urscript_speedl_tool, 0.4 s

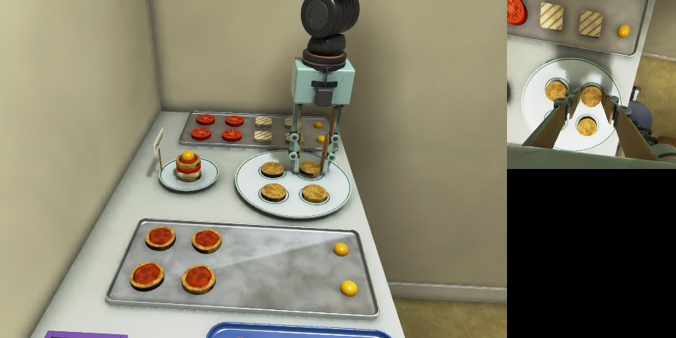R 153 482 771, 0 100 0, 100 0 -1, 54. Camera 521, 2 55 83, 100 -3 0

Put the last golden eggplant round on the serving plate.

speedl(in_tool([-0.001, 0.000, 0.012, 0.00, 0.00, 0.00]), a=5)
rq_move(151)
